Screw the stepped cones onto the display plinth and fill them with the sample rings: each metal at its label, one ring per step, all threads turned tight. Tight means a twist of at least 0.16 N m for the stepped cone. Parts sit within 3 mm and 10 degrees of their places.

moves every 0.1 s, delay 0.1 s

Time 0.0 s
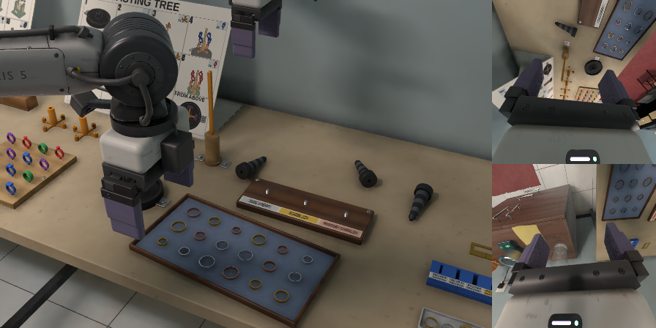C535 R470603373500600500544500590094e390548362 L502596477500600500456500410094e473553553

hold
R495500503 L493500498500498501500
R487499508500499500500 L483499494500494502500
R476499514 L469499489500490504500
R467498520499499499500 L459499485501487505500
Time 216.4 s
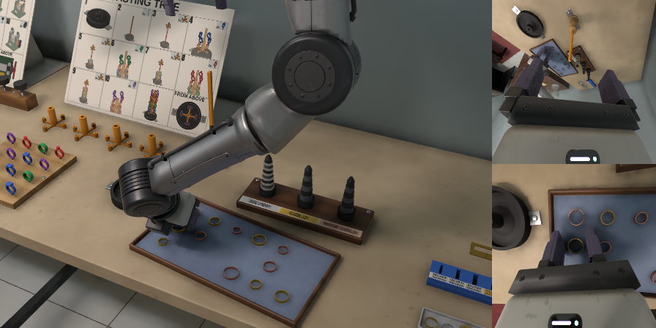C535 R468667441522581555593500463036e519576408 L473594511510596475593500538094e389568520

hold
hold
hold
hold
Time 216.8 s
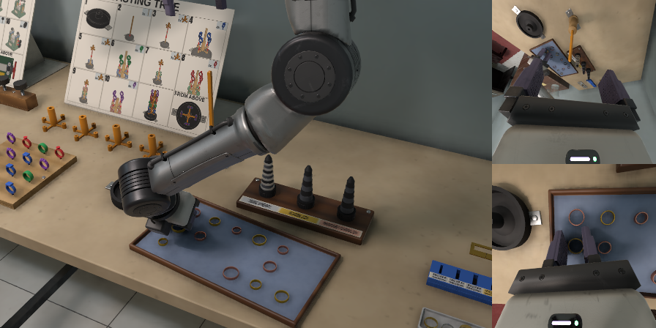C535 R468667441522581555593500463027e519576408 L473594511510596475593500538094e389568520

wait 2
R505491501
R512481503
R527476506
R539475509
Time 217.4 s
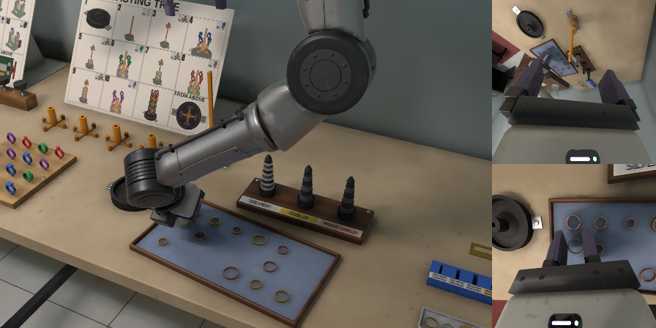C535 R473660442522581554593500463027e528574405 L473594511510596475593500538094e389568520

R546476511
R547477513e548483502
R547478513e547481504
R547478513
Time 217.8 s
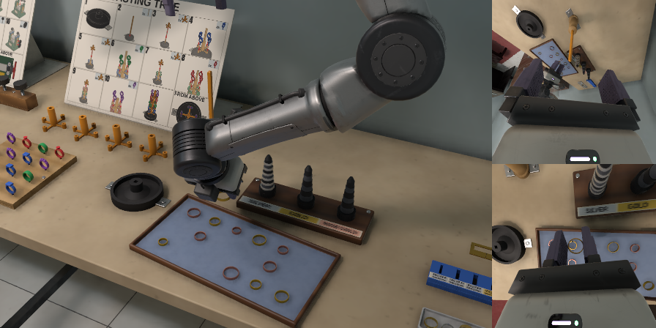C535 R491651446522581554593500463027e544569404 L473594511510596475593500538094e389568520

R547478512
R548480512
R549484512
R548488512
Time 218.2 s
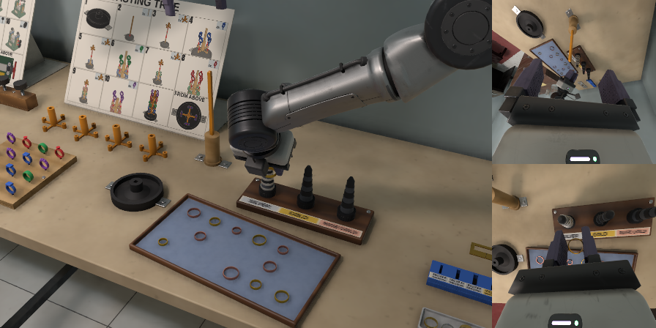C535 R514641452522581555593500463027e567555405 L473594511510596475593500538094e389568520

R539493510
R528498507
R514500504
hold
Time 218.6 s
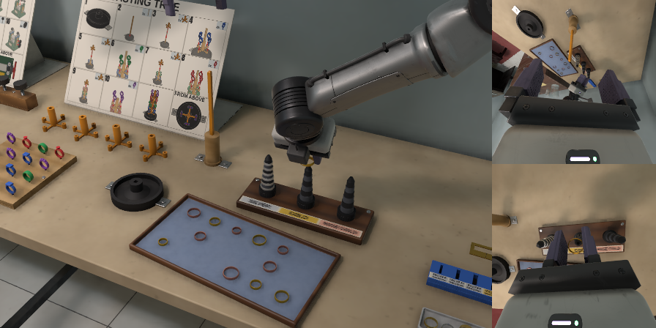C535 R527639455522581555593500463027e575549406 L473594511510596475593500538094e389568520

hold
hold
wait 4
R500509500498500501500
R500520500496500501500
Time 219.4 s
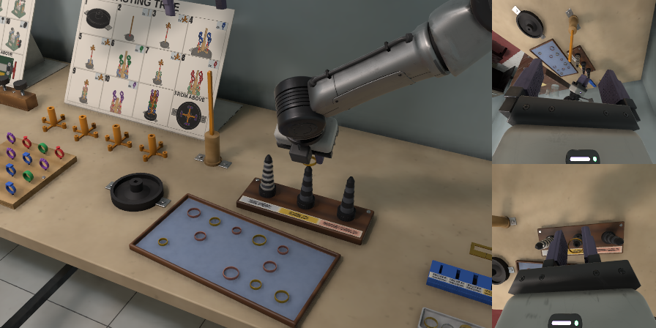C535 R527640455522581554593500463027e574549406 L473594511510596475593500538094e389568520

R500528501495500502500
R500531501494500503500
R501528501494500502500
R500523501495500501500
